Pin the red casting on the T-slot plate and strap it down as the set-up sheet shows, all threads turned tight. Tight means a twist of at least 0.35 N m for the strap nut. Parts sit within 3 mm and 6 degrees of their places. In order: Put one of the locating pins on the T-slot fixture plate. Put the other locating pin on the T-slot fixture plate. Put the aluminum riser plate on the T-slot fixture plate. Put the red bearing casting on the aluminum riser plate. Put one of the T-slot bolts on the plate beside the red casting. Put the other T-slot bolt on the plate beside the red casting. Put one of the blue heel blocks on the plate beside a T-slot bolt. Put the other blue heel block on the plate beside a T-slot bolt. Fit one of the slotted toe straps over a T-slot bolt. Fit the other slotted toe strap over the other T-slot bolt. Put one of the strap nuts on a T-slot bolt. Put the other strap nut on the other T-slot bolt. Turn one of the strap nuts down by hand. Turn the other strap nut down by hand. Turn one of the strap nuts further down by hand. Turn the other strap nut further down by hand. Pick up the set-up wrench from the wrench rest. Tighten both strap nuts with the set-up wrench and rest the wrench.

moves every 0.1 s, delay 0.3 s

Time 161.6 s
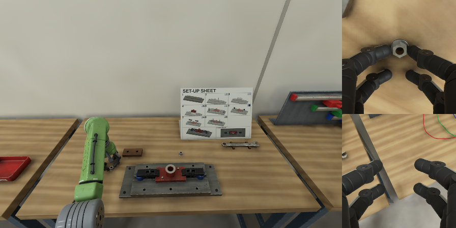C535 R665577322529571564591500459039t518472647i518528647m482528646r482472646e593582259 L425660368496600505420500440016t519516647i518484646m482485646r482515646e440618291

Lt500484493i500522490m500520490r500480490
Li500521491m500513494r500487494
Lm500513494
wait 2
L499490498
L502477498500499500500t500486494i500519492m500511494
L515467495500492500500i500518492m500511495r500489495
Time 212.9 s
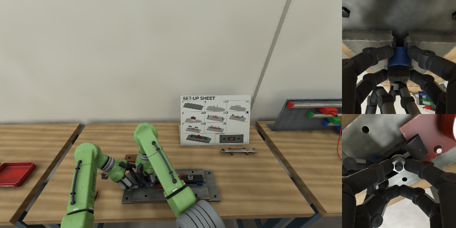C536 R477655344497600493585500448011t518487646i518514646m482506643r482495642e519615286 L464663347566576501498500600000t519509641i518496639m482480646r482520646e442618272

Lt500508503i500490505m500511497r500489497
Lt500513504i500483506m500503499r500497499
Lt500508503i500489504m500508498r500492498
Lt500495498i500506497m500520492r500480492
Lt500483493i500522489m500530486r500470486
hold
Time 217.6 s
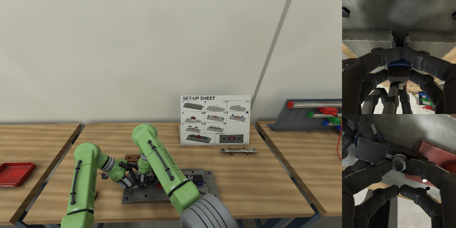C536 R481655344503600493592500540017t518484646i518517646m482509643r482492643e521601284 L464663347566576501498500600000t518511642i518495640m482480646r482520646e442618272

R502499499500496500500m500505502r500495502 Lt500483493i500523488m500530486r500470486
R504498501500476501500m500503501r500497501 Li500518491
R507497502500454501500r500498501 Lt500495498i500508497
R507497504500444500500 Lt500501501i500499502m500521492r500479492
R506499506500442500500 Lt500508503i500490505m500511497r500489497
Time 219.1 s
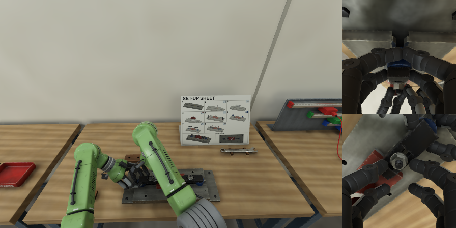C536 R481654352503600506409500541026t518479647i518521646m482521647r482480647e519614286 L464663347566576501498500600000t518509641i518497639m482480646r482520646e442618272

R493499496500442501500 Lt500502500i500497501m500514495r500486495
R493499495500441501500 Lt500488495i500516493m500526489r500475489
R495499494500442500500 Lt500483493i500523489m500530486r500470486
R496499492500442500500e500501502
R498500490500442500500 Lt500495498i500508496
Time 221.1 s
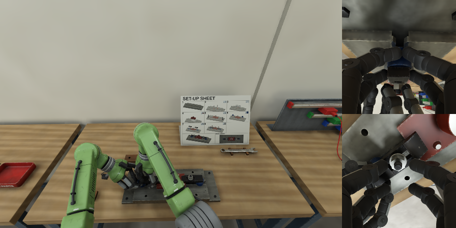C536 R476654344496600494581500441026t518479647i518521646m482521647r482480647e519618287 L464663347566575501498500600009t518515644i518490643m482479646r482521646e442618272

Lt500485494
Lt500492497i500511495
Lt500501500i500499501m500521492r500479492
Lt500507503i500490505m500511497r500489497
Lt500513504i500483506m500503499r500497499
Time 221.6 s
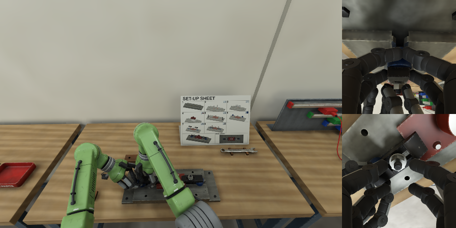C536 R476654344496600494581500441026t518479647i518521646m482521647r482480647e519618287 L464663347566576501498500600000t518509642i518497639m482480646r482520646e442618272

Lt500507503i500489504m500508498r500492498
R501499499500506500500 Lt500495498i500506497m500520492r500480492
R499498501500522500500 Lt500483493i500522489m500530486r500470486
R497498502500536500500 Lm500530486
R496499503501541500500 Lt500492496i500512494
R497500504501542500500 Lt500499499i500502499m500524490r500477490
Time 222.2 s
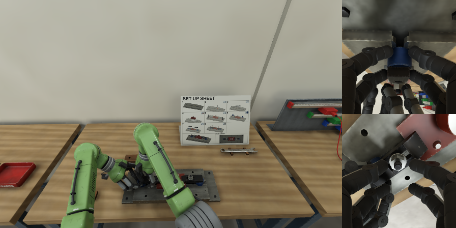C536 R476654345495600494571500430026t518479647i518521646m482521647r482480647e519618287 L464663347566575501498500600002t518511642i518494641m482480646r482520646e442618272

R499500505500542500500 Lt500506502i500493503m500514495r500486495
R501500505500537500500 Lt500513504i500483506m500504499r500497499
R502501502500521500500 Lt500511504i500485506r500496499
R501501500t500504500i500496500m500496500r500504500 Lt500499500i500501500m500516494r500484494
R501501499t500505500i500495500m500495500r500505500 Lt500485494i500519491m500528488r500472488
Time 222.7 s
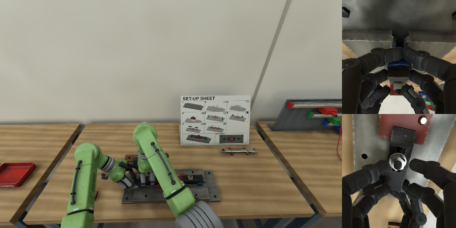C536 R474654347493600499509500400026t518479647i518521646m482521647r482480647e519616286 L464663347566576501498500600001t518512642i518495640m482480646r482520646e442618272

R501500499501500500500t500505500 Lt500483493i500523489m500530486r500470486
Rt500505500i500495500m500495500r500505500 Li500516492
Rt500504500i500495500m500495500r500504500 Lt500496498i500506497m500528487r500472487
Rt501506498i500492497m500492497r500508497 Lt500502501i500497502m500519493r500481493
Rt501513494i500481492m500482492r500518492 Lt500509503i500488505m500509497r500491497
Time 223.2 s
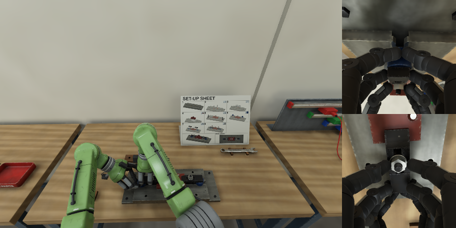C536 R474655348493600500497500400017t518484647i518517646m482516647r482484647e519616286 L464663347566576501498500600000t518509641i518497639m482480646r482520646e442618272

Rt500520490i500473485m500476486r500525486 Lt500513504i500483506m500503499r500497499
R501499500500507500500t500518490i500474486m500481489r500519489 Lt500505502i500492503m500510497r500490497
R501499503500529500500t500519491i500473487m500482491r500518491 Lt500492497i500510495m500522491r500478491
R502499506500549500500t500520490i500471485m500481490r500520490 Lt500483493i500522489m500530486r500470486
R504499506500558500500t500521490i500470485m500480489r500520489 Lt500486494
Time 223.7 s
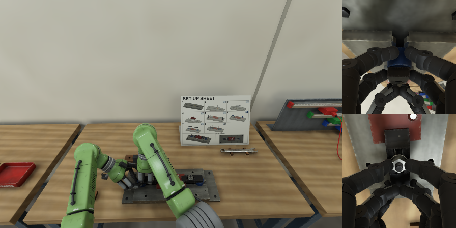C536 R474655348493600500496500400011t518487646i518514646m482505643r482495643e519616286 L464663347566575501498500600017t518519644i518486644m482479646r482521646e442618272

R507499506500559500500 Lt500493498i500510496m500529487r500471487
R508499505501559500500t500520490i500471485 Lt500499500i500502500m500524491r500477491
R509499503501558500500t500520491i500472486m500481490r500519490 Lt500506503i500493504m500514496r500486496
R510499501500558500500t500519491i500473486m500482490r500518490 Lt500512504i500484506m500504499r500497499
R510499499500559500500t500518492i500474487m500483491r500517491 Lr500496499
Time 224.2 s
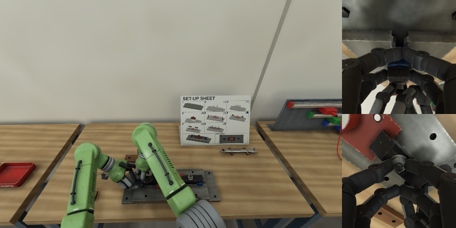C536 R477655352497600506412500453011t518487646i518514646m482505643r482495643e519612285 L464663347566576501498500600000t518509642i518497639m482480646r482520646e442618272

R510499497500559500500i500475488m500484492r500516492 Lt500499499i500501499m500516494r500484494
R509499495500559500500t500517492m500485492r500515492 Lt500486494i500519491m500528488r500472488
R508499494500559500500t500516493i500477490m500486493r500514493 Lt500483493i500523489m500530486r500470486
R507499493500556500500i500478490m500487493r500513493 Lt500489495i500515492
R505499493500549500500t500515494m500487494e500493500 Lt500495498i500506497m500528487r500472487
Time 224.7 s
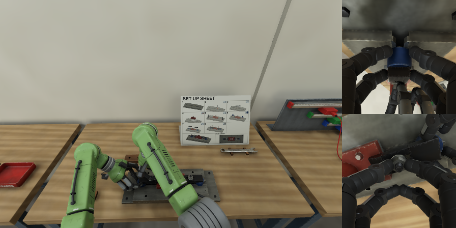C536 R481655352503600506412500548011t518487646i518514646m482506643r482495643e521605284 L464663347566575501498500600014t518517644i518487643m482480646r482521646e442618272

R503499493500542500500i500479491m500488494r500512494e499499500 Lt500502501i500497502m500519493r500481493
R502499493500539500500i500480491r500511494e499500501 Lt500509503i500488505m500508497r500491497
R501499493500539500500t501514494i500481492m500490495r500510495e499499501 Lt500513504i500483506m500503499r500497499
R500499493500539500500t501512494i500483493m500491496r500508496e499499501 Lt500506502i500492503m500510497r500489497
R500499493500539500500t501512495i500484494m500492497e499499501 Lt500492497i500510495m500522491r500478491
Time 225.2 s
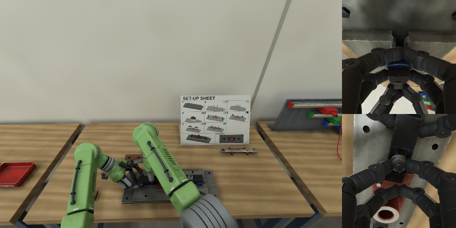C536 R483655349507600501486500599011t518487647i518514646m482506643r482495643e521602284 L464663347566575501498500600000t518510642i518496640m482480646r482520646e442618272

R499499493500539500500t500511495m500493497r500507497e499499501 Lt500483493i500522489m500530486r500470486
R498499494500539500500t500512495m500492496e499500501
R498499494500539500500e499500501 Lt500493497i500510496m500529487r500471487
R497499495500539500500e500499501 Lt500499500i500502500m500523491r500476491
R496499496500539500500e499499502 Lt500506503i500493504m500514496r500486496
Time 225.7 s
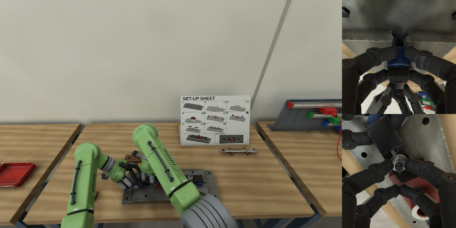C536 R483655345506600496555500583012t518487647i518514646m482506644r482494644e521602283 L464663347566576501498500600000t518509641i518497639m482480646r482520646e442618272

R497499496500534500500t500511496i501484494m500493497 Lt500512504i500483506m500503499r500496499
R499499497500519500500r500507497 Li500485505m500504499
Ri501485494m500494497 Lt500499499i500501499m500516494r500483494
R501499499500501500500t501510496m500495498r500505498 Lt500486494i500519491m500527488r500472488
Rt501509496i500487495m500496498r500504498 Lt500483493i500523489m500530486r500470486
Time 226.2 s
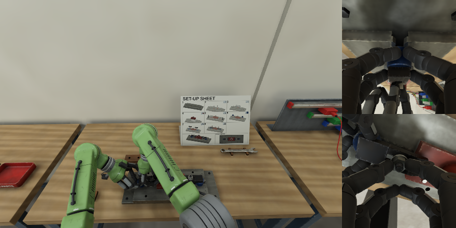C536 R480655344503600493595500532012t517487647i518515647m482506644r482494644e521601283 L464663347566575501498500600012t518517644i518488643m482479646r482521646e442618272

Rt501508496i500488495m500497498r500503498 Li500515493m500529487
Ri500489496m500497499r500503499 Lt500496499i500506498m500527488r500472488
Rt501509496i500488495r500504498 Lt500503501i500496502m500517493r500482493
R501499498t501512495i500484493m500492496r500508496 Lt500510504i500487505m500507498r500492498
Rt501515493i500480491m500488494r500512494 Lt500512504i500483506m500502499r500497499
Rt501511496i500485494m500491496r500509496 Lt500504502i500494503m500511497r500488497
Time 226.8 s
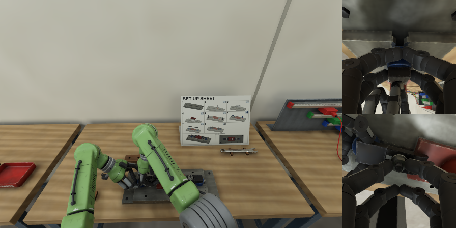C536 R480655344503600493595500530013t517486647i518515647m482507644r482494644e521601283 L464663347566575501498500600000t518509642i518497640m482481646r482521646e442618272

Rt500504498i500495498m500498499r500503499 Lt500491496i500512495m500523491r500476491
Rt500499500i500501500m500501500r500499500 Lt500483493i500523489m500530487r500470486
Rt500498500i500501500m500502500r500498500 Lt500487494i500519490r500470486
Rt500498500i500502500m500502500r500497500 Lt500493497i500510495
Rt500497500i500502500m500503500r500497500 Lt500501500i500499500m500520492r500479491
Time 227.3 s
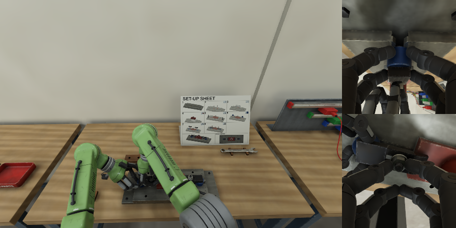C536 R480655344503600493595500530014t517486647i518516647m482507644r482494644e521601283 L464663347566575501498500600000t518510641i518496640m482480646r482521646e442618272

R501499499t500495500i500505500m500508501r500492501 Lt500508503i500490505m500510497r500489497
Rt501495500i500505500m500510502r500490502 Lt500513504i500483506m500502499r500497499
Ri500503500m500509502r500491502 Lt500508503i500489504m500507498r500491498
Rm500506502r500493502 L501499499t500495498i500506497m500519493r500479492
Rm500504501 Lt500483493i500522489m500529486r500469486
R501498499
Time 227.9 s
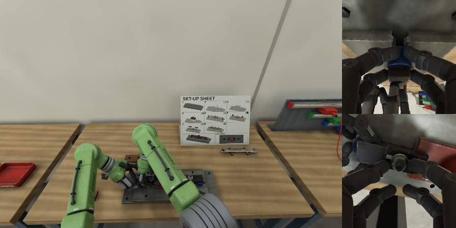C536 R480655344503600493595500530026t518479647i518521647m482515645r482485645e521601283 L464663347566575501498500600015t518518644i518487644m482480646r482522646e442618272

Lt500491496i500512494
R501497499 Lt500498499i500504499m500525489r500474489
R501497499r500499500 Lt500501501i500499501m500520492r500479492
Lt500506502i500493503m500513495r500486495
Lt500514504i500482506m500501499r500498499
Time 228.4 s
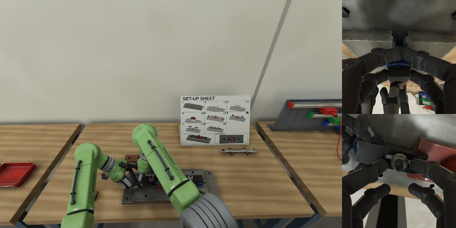C536 R480655344503600493595500530027t518479647i518522647m482520646r482480646e521600283 L464663347566576501498500600000t518509641i518497639m482481645r482520646e442618272

Lt500519505i500475507m500492501r500507501
Li500479505m500491501r500509501
Lm500490501r500509500
Lm500495500r500505500
Li500499500m500499500r500501500
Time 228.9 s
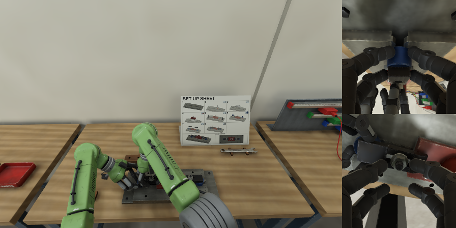C536 R480654344503600493595500530027t518479647i518522647m482521646r482479646e521600284 L464663347566575501498500600030t518525646i518479646m482477646r482524646e442618272

hold
hold
R501486498 L498495499
R503473498500497501500t500497500i500502500m500503500r500497500e501492501 L494491499t500499500
R510475500501484504500t500492500i500508500m500509500r500492500e506500500 L489485499
R518484501501468506500t500492500r500491500e512507498 L487482499
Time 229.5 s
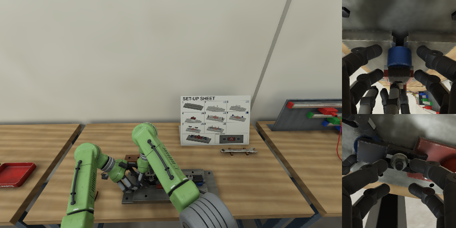C536 R480654344503600493595500530027t518479647i518522647m482521646r482479646e521599284 L463663347566575501498500600043t518529647i518471647m482471646r482529647e442618272

R523493501502458508500e516508495 L492487499
R525499501503454509500r500497500
R526501501504452508500
R526501501506451507500
R525500501507451507500
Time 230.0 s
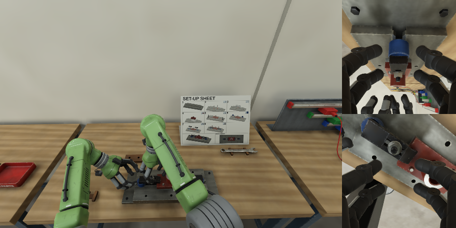C535 R489645345494600496562507578043t518470647i518529647m482529646r482470646e528602281 L458656348566575501498500600042t518529647i518471647m482471646r482529647e440614273

R525500501507451507500
R525500501508451506500e514509497
R525501501508452505500e514505497 L501498498
R525500501509452505500e513505499 L501491498
R525500502510452505500e512505499 L502485499498498501500t500496500i500503500m500502500r500497500
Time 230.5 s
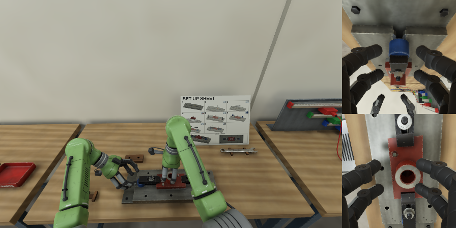C535 R500645346484599498484499599043t518470647i518529647m482529646r482470646e536610278 L458657348566575501498500600042t518529647i518471647m482471646r482529647e440614273

R526500501511452505500e512503498 L510482499489487505500t500494500i500505500m500505500r500495500e500494502
R526500501512452505500e512503499 L520483499480475509500t500494500i500505500r500495500e512495499
R525501501513452505500e512504499 L527487498475466512500t500496500i500505500m500505500r500495500e516497499
R525502501514452506500e512502498 L529489499473461514500i500504500m500504500r500495500e517499502
R525505501515453507500e513504499 L529492499474458514500t500493498i500508498m500508498r500492498
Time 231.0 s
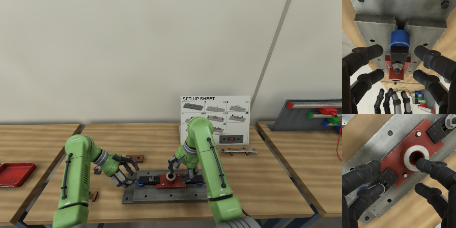C536 R514646347476597499415479548043t518470647i518529647m482530646r482470646e543612276 L461651347562579501485511598035t518524647i518474647m482474646r482526647e443612272

R525506501516454508500e514505499 L529493499477457513500t500499500i500502500m500501500r500498500e517495504
R525507501518455510500e514505499 L529495498479456513500m500501500
R525510501519455511500e514506500 L529496498481454512500e517496507
R524512501521456512500e515510502 L529496499483453511500
R524515501522458513500e508508502 L529499498485452511500e518499509
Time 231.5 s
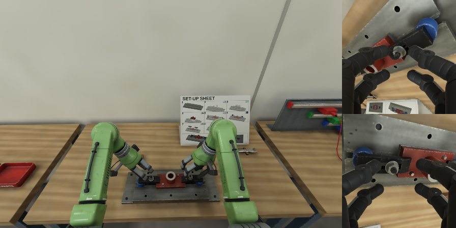C535 R526647348463593499415466459043t518470647i518529647m482530646r482470646e550614275 L475646347539592499420535548022t518519646i518481646m482480646r482519646e451608273

R524514502525461514500e509502502 L529497499487451511500e519495509
R522515501524465515500 L529499498489451511500e519493509
R517512500520474512500 L529499498491451511500e519488508
R510508500514483508500 L529500498493451510500e520485508
R504502499508491503500 L528498499495450510500e520484508
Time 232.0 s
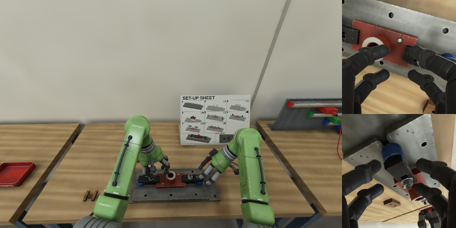C536 R539655349442582499479484404043t518470647i518529647m482530646r482470646e558618276 L490645347519598498411516458025t518521647i518479647m482479646r482521647e461605277

L527499498497450509500e520488509
Re500501500 L528500497498449508500e520492509
L528501498499449507500e520493509
R499499500 L528501499501450506500e520496509
L526502499502453505500e519499508
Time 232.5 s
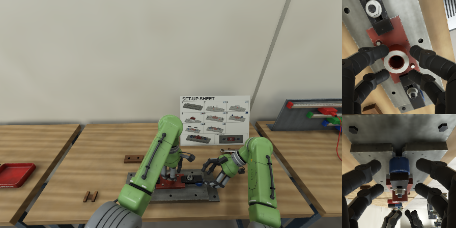C535 R542659349435576499502500400043t518470647i518529647m482530646r482470646e560621276 L507647346501600496489496401025t518521647i518479647m482479646r482521647e472599281

L519507498501464504500e514501506
L511511498501477502500
L504509498501489501500
hold
L499499499
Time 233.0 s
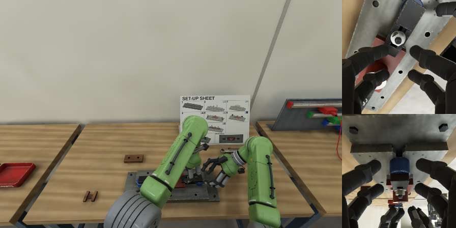C536 R542658349435576499501500400043t518470647i518529647m482530646r482470646e560620276 L518648346494600495556499417025t518521647i518479647m482479646r482521647e480597284

hold
hold
hold
L498499499
R497500498 L497499499
hold
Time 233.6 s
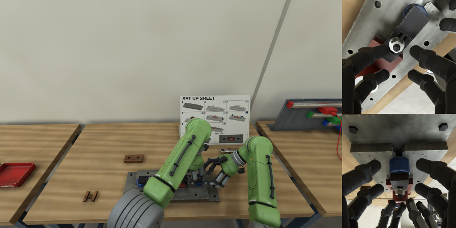C536 R542658349435576499501500400043t518470647i518529647m482530646r482470646e560620276 L520650346494600496560500420025t518521647i518479647m482479646r482521647e481598284

hold
hold
R495504499 L497506499500505500500
R490510499 L495511500500509500500
R488511499 L496511500
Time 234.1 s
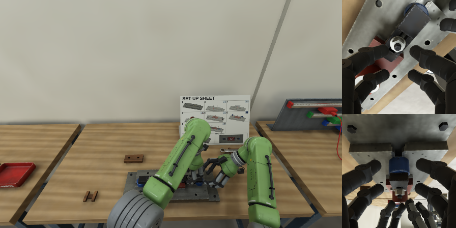C536 R542658349435576499501500400043t518470647i518529647m482530646r482470646e560621276 L519650346494600496560500420025t518521647i518479647m482479646r482521647e481598285

R489510499t500503500i500497500m500498500r500503500 L498508499501502499500t500496500i500503500m500502501r500497500
R494506499t500509500i500491500m500492500r500508500 L499504499t500494500i500505500m500504501r500495500
Rt500513500i500487500m500489500r500512500 L499501499500500500500r500495500
R499500499t500513500i500487500m500489500r500512500 Lt500495500i500505500m500506500r500495500
Rt500506499i500494499m500490500r500507500 Li500505500m500506500r500495500
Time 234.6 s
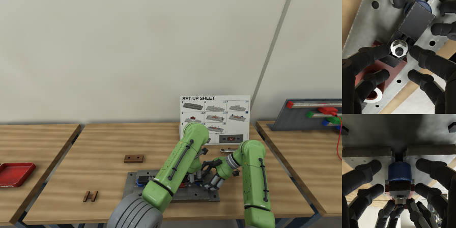C535 R537663349435576499502500400035t518476647i518526647m482526646r482474647e558624276 L518655346494600497553500415018t518516647i518482647m482481647r482518647e480602284

Rt500504500i500494500m500501500r500499500 Lt500492497i500511496m500512496r500489496
Rt500504498i500493497m500491497r500509497 Lt500485493i500522490m500521490r500480490
Rt500511495i500483493m500481492r500520492 Lt500481490i500526486m500523487r500477487
Rt500517491i500474486m500470486r500530486 Lt500484492i500522489m500514492r500486493
Rt500516492i500477488m500468485r500532485 Lt500483492i500524489m500514493r500486493
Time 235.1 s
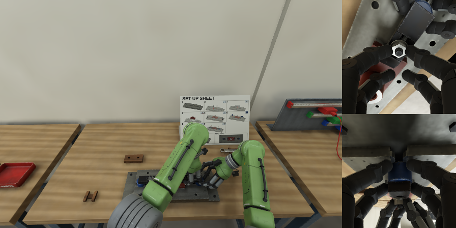C535 R537663349435576499502500400011t518487646i518514646m482521647r482479647e558624276 L518655346494600496553500416012t518513647i518486646m482494643r482506643e480602284

Rt500509496i500487494m500472488r500528488 Lt500481492i500526488m500516492r500484493
Rt500501499i500498499m500482493r500518493 Lt500480491i500527487m500517491r500483491
Rt500494502i500508503m500492498r500508498
Rt500492503i500510504m500495499r500505499 Lt500483492i500525488m500515492r500485492
Ri500509503 Lt500485493i500522490m500512494r500488494
Rt500504498i500495497m500483494r500516494 Lt500486494i500520491m500510495r500490495
Rt500514493i500481490m500472488r500527488 Lt500487494i500519492m500509496r500491496
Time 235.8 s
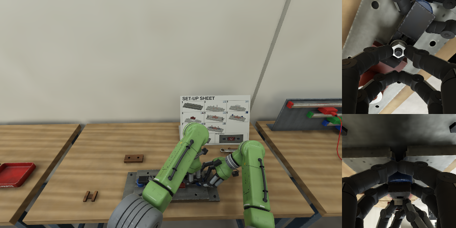C536 R537663349435576499501500400001t518491643i518507643m482521646r482480647e558624275 L518655346494600496553500416011t518512646i518485646m482495643r482505643e480602284

Rt500517491i500476487m500468485r500532484 Li500518492r500492496
Rt500512494i500483491r500531485 Lt500488495i500518493m500508497r500492497
Rt500504499i500494498m500477491r500523491 Li500517493r500493497
Rt500497501i500504502m500487496r500513496
Rt500492503i500511505m500495499r500505499 Lt500489495m500507496r500493497
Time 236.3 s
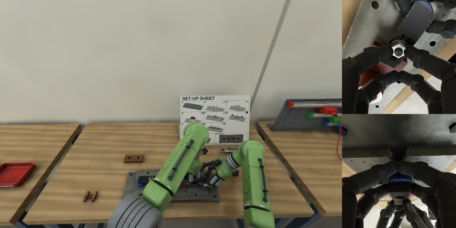C536 R537663349435576499501500400000t518493642i518504641m482520646r482481646e558624275 L518655346494600496553500416011t518513647i518485646m482494644r482506643e480602284

Li500516494m500506497r500494498
Rt500498501i500503501m500490497r500510497 Lt500490496i500515494
Rt500510496i500487494m500478491r500522491
Rt500518492i500475487m500468485r500532485 Lt500489496r500494497
Ri500479489
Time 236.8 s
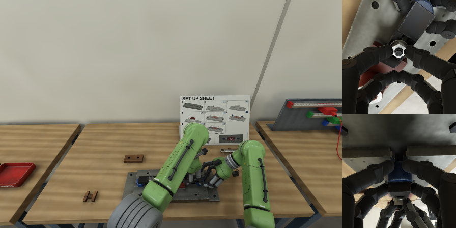C536 R537663349435576499501500400009t518487645i518512645m482521647r482480647e558624276 L518655346494600496553500416012t518513647i518485646m482494644r482506644e480602284

Rt500507496i500489494m500472488r500527488 Lt500490496m500505498r500495498
Rt500500499i500499499m500482493r500518493 Li500514495
Rt500493502i500509503m500492498r500507498 Li500513495m500504498r500496498
Rt500492503i500511504m500495499r500505499 Lt500491496r500497498
Li500512495m500503498
Rt500504498i500495498m500483494r500516494 Li500512496r500497499
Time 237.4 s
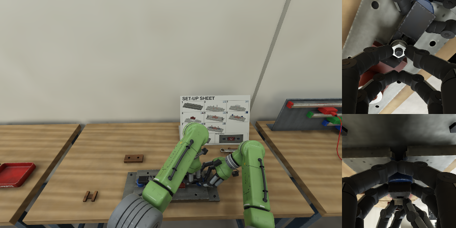C536 R537663349435576499501500400000t518492642i518505641m482521646r482481646e558624275 L518655346494600496553500416012t518513647i518485647m482494644r482506644e480602284

Rt500514493i500480490m500472488r500528487 Lt500490496i500514495m500505498r500495498
Rt500518492i500476488m500468485r500532485 Lt500487495i500517493m500509497r500492497
Rt500512495r500531485 Li500518492m500509496r500491496
Rt500504499i500494498m500477491r500523491
Rt500497502i500503502m500487496r500513496 Lt500489495i500516493m500507497r500493497
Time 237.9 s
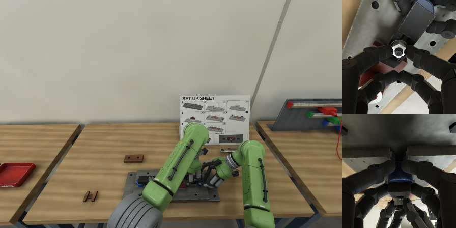C536 R537663349435576499501500400000t518493642i518505641m482521646r482481646e558624276 L518655346494600496553500416012t518513647i518485647m482493644r482506644e480602284

Rt500491503i500511504m500495499r500505499 Lt500490496i500515495m500505498r500495498
Li500514495m500504498r500496498
Rt500498500i500504501m500489496r500510496 Lt500491496i500513495
Rt500510496i500487494m500477491r500522491 Li500512495m500503498r500497498
Rt500518491i500475487m500468484r500532484 Lt500492497m500503499r500497499
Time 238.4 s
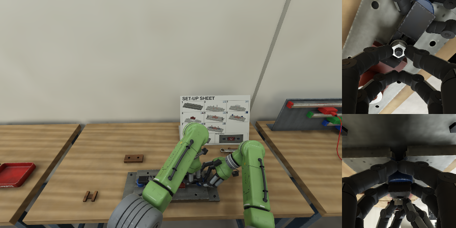C536 R537663349435576499501500400009t518487645i518512644m482522647r482480647e558624276 L518655346494600496553500416012t518513647i518485647m482494644r482506644e480602284

Rt500515493i500479489m500468485r500531485 Lt500491497
Rt500507497i500489495m500472488r500527488 Lt500489496i500515494m500506497r500494498
Rt501500500i500499500m500482494r500518494 Li500516494m500507497r500493497
Rt500493503i500509504m500492498r500508498 Li500514494m500506497r500495497
Rt500492503i500511504m500495499r500505499 Lt500491496i500513495m500504498r500496498
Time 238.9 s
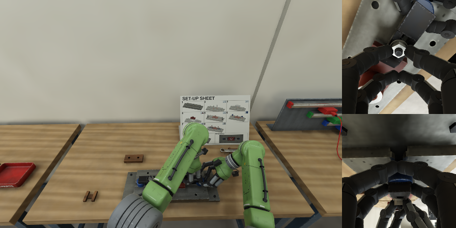C536 R537663349435576499502500400000t518493642i518504641m482520646r482481646e558624275 L518655346494600496553500416012t518513647i518485646m482494644r482506644e480602284

Li500512496m500503499r500497499
Rt500504498i500495498m500483494r500516494 Lt500492497r500498499
Rt500514493i500481490m500472488r500527487 L498499499500504500500t500491497r500497499
Rt500517491i500476487m500468485r500532484 L497499502500524500500t500491496i500513495m500504498r500496498
Rt500512494i500483491r500531485 L496500505500546500500
Rt500504499i500494498m500477491r500523491 L497500507500556500500t500492497i500512496m500503499r500497499
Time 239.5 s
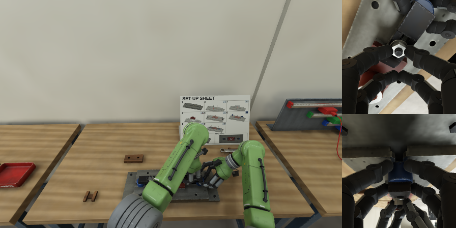C536 R537663349435576499501500400006t518489644i518511644m482521646r482480647e558624276 L518655346494600496553500415012t518513647i518485647m482493644r482506644e480602284

Rt500497502i500504502m500487496r500513496 L499500507500557500500
Rt500491504i500511505m500495499r500505499 L501499507500558500500t500490496i500514495m500505498r500495498
Rt500492503 L503499507500558500500
Rt500498501i500503502m500490497r500510497 L505500506500558500500t500491496i500513495m500504498r500496498
Rt500510495i500487494m500478491r500522491 L506500504500558500500i500512496m500503499r500497499
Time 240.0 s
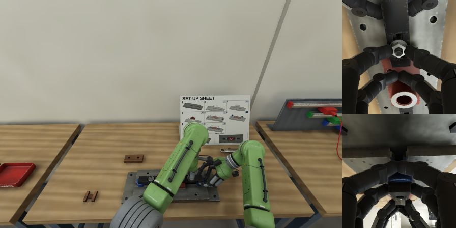C536 R537663349435576499501500400000t518492643i518506642m482521646r482480646e558624276 L517655350493600502468500405012t519513647i518485647m482493644r482506644e480608285

Rt500518491i500475487m500468485r500532485 L507499502500558500500i500511496r500498499
Ri500479488 L507499501500558499500
Rt500507497i500489494m500472488r500527488 L507500499500558499500r500497499
Rt500501500i500499499m500482493r500518493 L507499497501558500500
Rt500493503i500509504m500492498r500507498 L507499495501558500500i500513495m500504498
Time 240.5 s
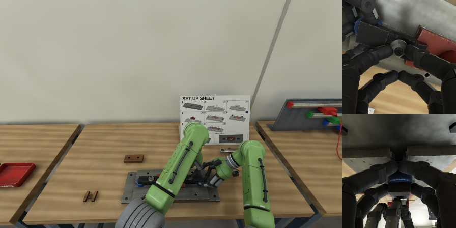C536 R537663349435576499501500400000t518493642i518504641m482521646r482481646e558624275 L522655353500600507400500494012t519513647i518485647m482493644r482507644e481613286

Rt500492503i500511504m500495499r500505499 L506499494500558500500
L505500493500558500500
Rt500504498i500495497m500483494r500516494 L503500491500557500500
Rt500514493i500480490m500472488r500527488 L501499490500557500500
Rt500517492i500476488m500468485r500532485 L500499490500558500500m500504498r500495498
